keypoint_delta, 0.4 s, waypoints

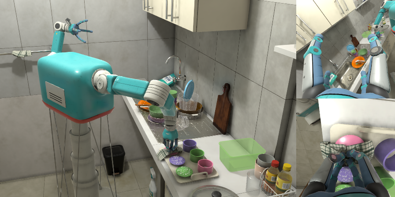R 114 880 1366, 0 100 1, 91 0 -42, 2, tips 0 -7 124, 12 0 124, 0 9 124, -11 0 123. L -439 372 2081, 91 7 -40, -38 -20 -90, 126, tips 0 73 123, 73 0 123, 0 -73 123, -73 0 123. Base. Camera 921, 0 39 92, 100 0 0

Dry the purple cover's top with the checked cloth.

R495483516503501499495501503t500531474i459500462m500461462r538500464 L500500500 B500500500
